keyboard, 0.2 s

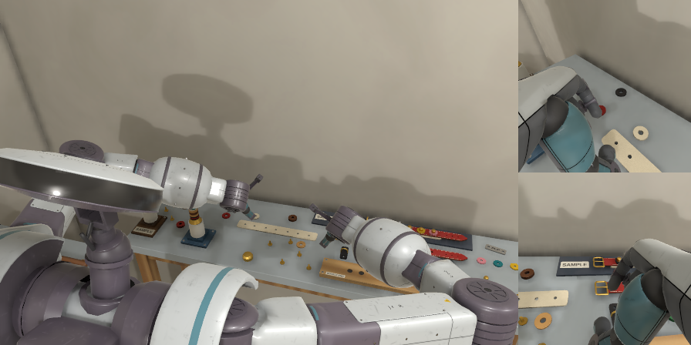R 166 1019 1101, -31 90 29, 66 -2 76, 29, tips 24 24 133, 24 92 135, 9 54 92. L -132 1026 1257, 30 91 29, 71 -1 -71, 29, tips 24 -24 133, 25 -92 135, 9 -54 93. Camera 1934, -4 57 82, 100 7 0

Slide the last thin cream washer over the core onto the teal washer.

R> d44 f6 s14 e5 L> d18 f23 w31 q4
